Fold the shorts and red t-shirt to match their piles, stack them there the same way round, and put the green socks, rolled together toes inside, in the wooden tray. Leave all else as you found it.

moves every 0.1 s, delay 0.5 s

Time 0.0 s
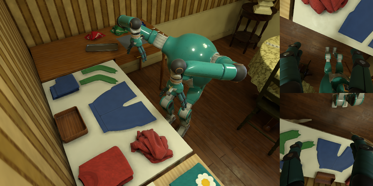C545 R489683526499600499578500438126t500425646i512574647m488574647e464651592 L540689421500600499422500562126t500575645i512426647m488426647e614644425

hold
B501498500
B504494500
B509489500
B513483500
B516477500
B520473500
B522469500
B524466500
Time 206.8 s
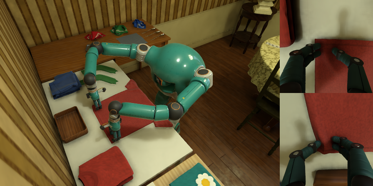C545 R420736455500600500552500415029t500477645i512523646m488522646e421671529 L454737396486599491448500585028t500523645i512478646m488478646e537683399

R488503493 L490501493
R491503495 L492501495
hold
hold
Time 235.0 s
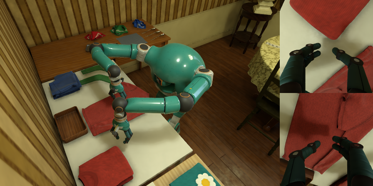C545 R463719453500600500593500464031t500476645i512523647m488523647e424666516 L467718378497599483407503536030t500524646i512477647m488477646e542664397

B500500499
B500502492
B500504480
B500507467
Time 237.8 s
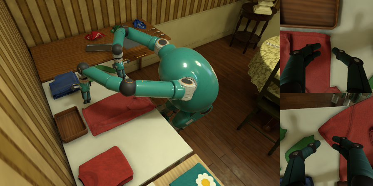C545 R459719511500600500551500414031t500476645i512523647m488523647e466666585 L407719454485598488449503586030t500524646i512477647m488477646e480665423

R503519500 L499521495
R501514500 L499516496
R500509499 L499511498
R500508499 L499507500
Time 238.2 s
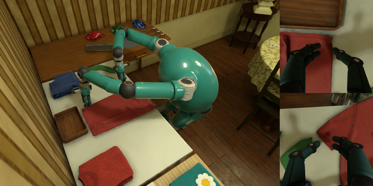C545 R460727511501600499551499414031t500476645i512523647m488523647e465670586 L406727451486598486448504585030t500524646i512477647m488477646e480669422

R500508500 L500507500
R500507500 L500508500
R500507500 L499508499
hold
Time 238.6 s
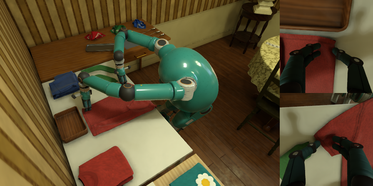C545 R460733510501600499551498414031t500476645i512523647m488523647e465673586 L406734450486598486448505585030t500524646i512477647m488477646e479673421

hold
L500502500
hold
Rt500503501i500495500m500496500 Lt500495500i500504500m500503500
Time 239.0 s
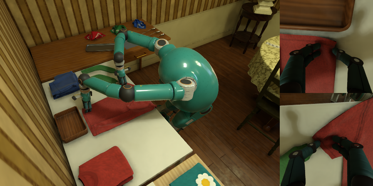C545 R460736510501600499551498414030t500476645i512523647m488523647e465675586 L405737449486598486448505585030t500524646i512477647m488477646e479675421

R501502500t500504501i500494500m500495500 L500502499i500505500m500504500
R501502499t500505500i500494500m500495500 L501502498t500494500i500505500
R502503498t500506500i500494500m500495500 L501502497t500495500i500505500m500504500
R502503498t500506500i500494500m500495500 L501502497t500495500i500505500m500504500
R502502498t500505500i500494500m500495500 L501502498t500495500i500505500m500504501
R501503498t500505500i500494500m500495500 L501502498t500495500i500505500
R501503498t500505500i500494500m500495500 L501502498t500495500i500505500m500504501
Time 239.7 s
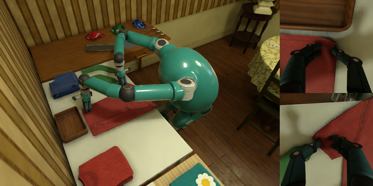C545 R460736510500600499551499414024t500478646i512520647m488520647e465675586 L406737449486598486448505585023t500520646i512481647m488479646e479675421

R501502499t500505500i500494499m500495500 L501502498t500495500i500505500m500504500
R501502499t500505500i500494499m500495500 L501503498t500495500i500505500m500505500
R501503498t500505500i500494500m500495500 L501503498t500495500i500506500m500505500
R501502498t500505500i500495500m500495500 L501503498t500494500i500506500
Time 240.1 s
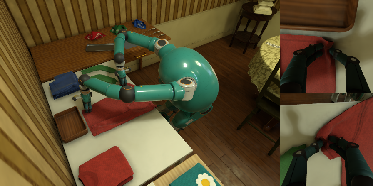C545 R461736509500600499551499414012t500484645i512513647m488514647e464675585 L406737448486598486448505585012t500514646i512486647m488484646e479674420

R501502498t500505500i500494500m500495500 L501503498t500494499i500507499m500504500
R501503498t500500499i500494499m500494499 L501503498t500498499i500509498m500505500
R502503498t500500499m500493499 L501504497i500505498
Rt500513494i500490495m500490495 Lm500506500
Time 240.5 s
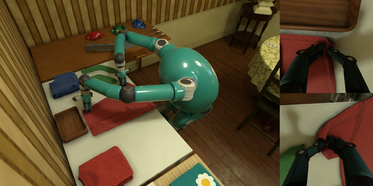C545 R461736509500600498551498414001t500490645i512507647m488509647e464675584 L407737447486598486448505585003t500509646i512491647m488488646e480674419

Rt500525487i500483490m500484491 Lm500505500
Rt500533480i500477485m500478486 Lt500492496i500508496m500504498
Lt500480490i500517492m500512494
Ri500476486 Lt500470482i500525487m500520489
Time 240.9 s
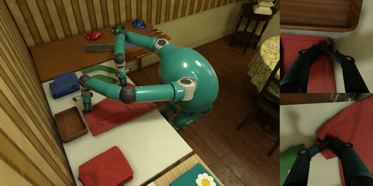C545 R462736508500600499551499414000t500490646i512504648m488505647e463675583 L407737447486598486448505585001t500509647i512493649m488491647e480674417

Lt500468480i500527485m500523488
L500503500
hold
hold
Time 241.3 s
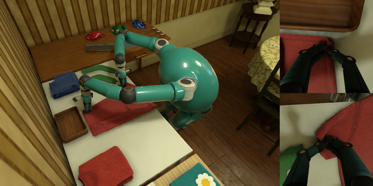C545 R462736507500600499551499414000t500491646i512503647m488504647e463675583 L407737446486598486448505585000t500510647i512493648m488493647e480674417

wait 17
R500496500501500500500 L500501499501500500500
R501490498502500501500e498489494 L500500499502501501500
R503483495503500502500e497485489 L501498498504501503500
R505479493504500502500 L501495498505500503500
R505478489504500502500 L501494498506500503500
R507482487504500502500 L502496498505501503500
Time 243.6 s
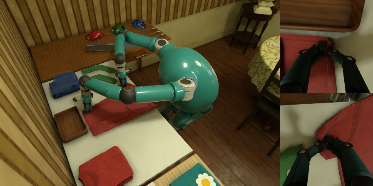C545 R462736507500600499551499414000t500491645i512503647m488504646e463675583 L407737446486598486448505585000t500509646i512493648m488493646e480674417

R509483485504500502500 L502495497505501503500
R510484484504500502500 L502496496505501503500
R511486482503500502500 L502496496505500503500
R511488481503500502500 L502496497504500502500i500527485
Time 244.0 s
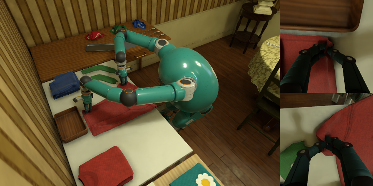C545 R464729505498600503551504414000t500491645i512503647m488504646e462669577 L408736446483598492449498586000t500509646i512493648m488493646e482673411

R511490481503500502500 L502496497504501502500
R511492481503500502500 L502497496504501502500
R512493480503500502500 L502498496504500502500t500468480
R512494480503500501500 L502498496504500502500
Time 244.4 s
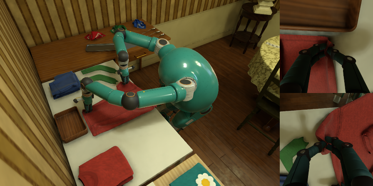C545 R468721499495599509551511415000t500491645i512503647m488504646e459665566 L408734445478598500450489586000t500509646i512493648m488493646e485673404

R512496480503500501500 L503498496504501502500
R513498479503500502500 L503498496504501503500
R513499479503500502500e505493469 L503499496504500503500
R513500479503500502500e506494470 L502499496504500502500
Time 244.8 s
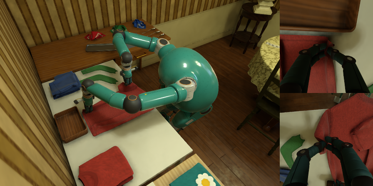C545 R472717490492599513551516415000t500491645i512503647m488504646e459661553 L409732443475597506451482585000t500509646i512494648m488493646e487673399

R513502479502500502500e508494469 L502500496504501502500
R512504479503500502500e510491470 L502501496505501502500
R512505479503500502500e512487472 L502500496505500502500
R512507480503500502500e512492472 L503500496504500503500
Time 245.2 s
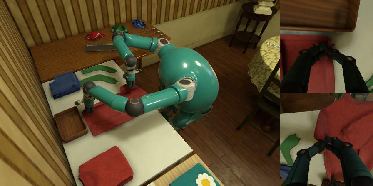C545 R478715481489598518550521416000t500491645i512503647m488504646e460659540 L410731442472595512452475584000t500509646i512494648m488493646e490673393

R512510481503500502500 L503502496504500503500
R511512482503499502500 L502502496505501503500
R510514483503499502500 L501503497505501503500
R509516484503500502500 L502504497505501503500
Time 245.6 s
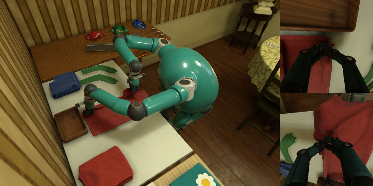C545 R483716472486596523549527417000t500491645i512503647m488504646e464655526 L411731440469593518454468583000t500509646i512494648m488494646e493674389

R508520488504500503500 L501504498506500503500
R506521491504500503500 L501505498506500503500
R504518494503500502500 L501505499505501503500
R501514497502500501500 L500503499503501502500
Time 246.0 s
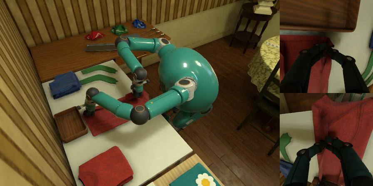C545 R488721464483595528549532419000t500491645i512503647m488504646e469656514 L412732439465590524456461581000t500508646i512494648m488494646e496676384

R500507499 L500501500502500501500
R500502500
hold
hold
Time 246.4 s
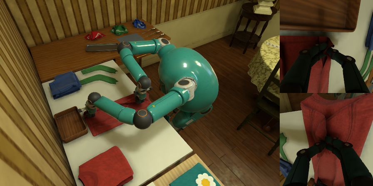C545 R491729459480592533547539421000t500491645i512503647m488504646e472661506 L412734438461586532458453578000t500508646i512494648m488494646e500679380

hold
L499498501501500501500
L499496501503501502500
R501500499 L499494501505501503500
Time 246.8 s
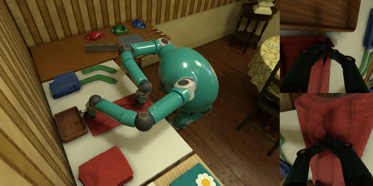C545 R491732459479592534547540422000t500491645i512503647m488504646e473663505 L412734438460585534459450576000t500508646i512494648m488494646e500680379

R501500498 L499494501507501504500
R502499497 L500494500507501505500
R502499497 L501496498507500504500
R502499497 L502496496507500504500
R502499497 L504498494507501504500
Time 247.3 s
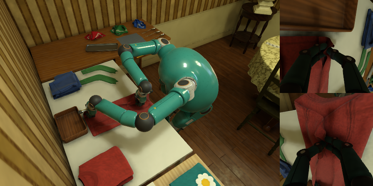C545 R491732458479592534547540421000t500491645i512503647m488504646e473663505 L412733438458583538461446575000t500508646i512494648m488494646e501680378

R503500496 L505499492506501504500
R503500496 L505501491505500504500
R502500496 L504504492
R502500497 L504506493502500501500
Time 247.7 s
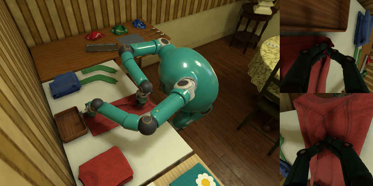C545 R492731457479592534547540421000t500491645i512503647m488504646e473663504 L412730438454575547465436569000t500508646i512494647m488494646e505682374

R501500498 L503506495
R501500498 L502505497501501500500
Re503495498 L501502499
hold
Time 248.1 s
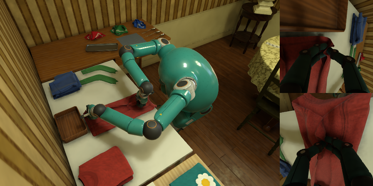C545 R493731456479592534547540421000t500491645i512503647m488504646e474663502 L414731435450569552469430564000t500508646i512494647m488494646e510685370

hold
hold
hold
hold
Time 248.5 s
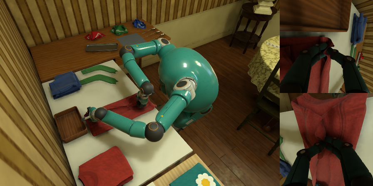C545 R494731455479592534547540422000t500491645i512503647m488504646e475662501 L415733433450568553470429563000t500508646i512494647m488494646e512686369

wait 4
L502498497
L504496494
L505497491
L505501491
L505504492
L504505493
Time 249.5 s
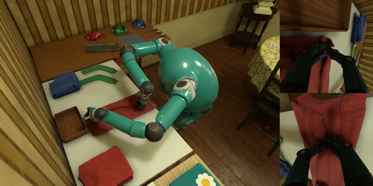C545 R494731455479592534547540422000t500491645i512503647m488504646e475662501 L415732433450568553470429563000t500508646i512494647m488494646e512686369

hold
L501501498
hold
hold
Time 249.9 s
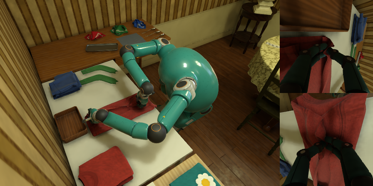C545 R494731455479592534547540422000t500491645i512503647m488504646e475662501 L418732429450568553470429563000t500508646i512494647m488494646e515686367

R501500500498500499500t500530481i500477486m500478487 L500500500496499498500t500470481m500520489
R501500500495500497500t500521488i500486491m500487492 L500500499493499496500t500480487i500516490m500512493e494488504
R501500501494500496500t500501497i500504498m500504498 L500500499492499495500t500499496i500498497m500496499
R501500500494500496500t500487500i500517500m500516500 L499501498492499494500t500513499i500485499m500485501
